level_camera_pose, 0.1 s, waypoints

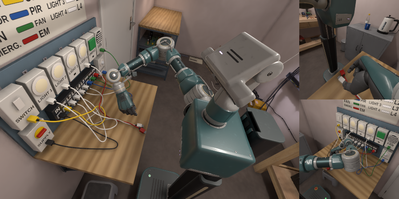R 11 610 504, 47 87 12, 22 1 -97, 16, tips 15 25 124, 15 69 126, 6 44 74, -10 40 66, -22 39 59. Base. Camera 738, 11 71 70, 99 -15 0
R503652376547587512522501403016t500500500i500500500m500500500r500500500l500500500 B500500500

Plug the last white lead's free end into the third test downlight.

R506659372546589498495500400016t499501499i500501500r500499500
